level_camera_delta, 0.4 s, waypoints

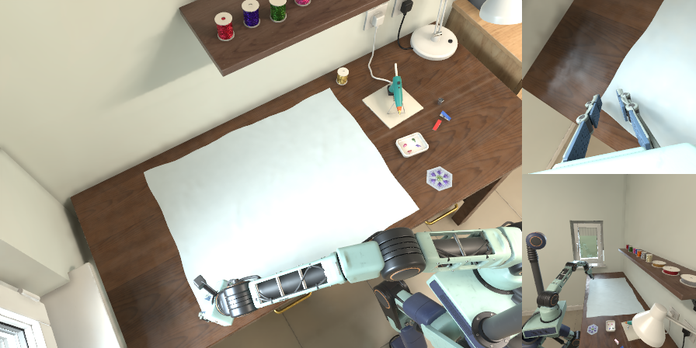R -213 1249 261, -41 90 13, 31 0 95, 36. Camera 1285, -5 88 47, 100 5 0

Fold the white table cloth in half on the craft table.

R501512500500500500500
